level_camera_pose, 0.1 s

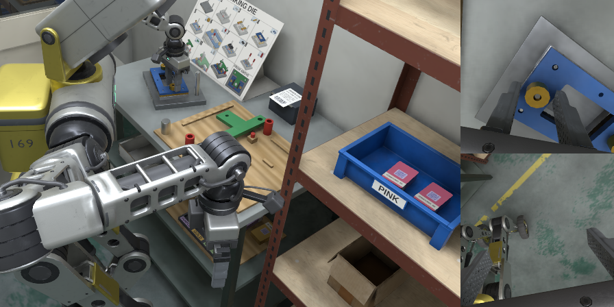R 35 669 532, 0 100 0, 16 0 -99, 110. L -105 918 1420, 0 100 0, -65 0 76, 38. Base. Camera 985, 6 65 76, 100 -10 0
R509667383500600500516500401110 L474730605500600500435500576038 B500500500

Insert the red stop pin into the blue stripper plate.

L474726605500600500435500576038
